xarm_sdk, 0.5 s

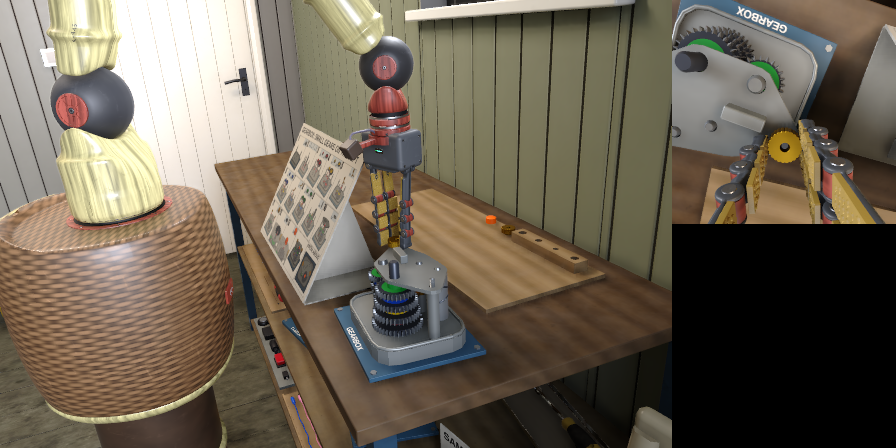R 522 -86 147, 0 0 -100, -59 81 0, 27. Base. Camera 428 -911 494, -1 93 -36, 99 -3 -10
arm.set_servo_cartesian([522.2, -86.0, 147.0, 179.9, 0.1, -143.9])
arm.set_gripper_position(177)
base.move(0.0, 0.0, 0.0)

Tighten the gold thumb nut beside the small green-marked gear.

arm.set_servo_cartesian([520.5, -84.6, 147.0, 179.7, 0.4, -115.8])
arm.set_gripper_position(274)
base.move(0.1, 0.0, 0.0)
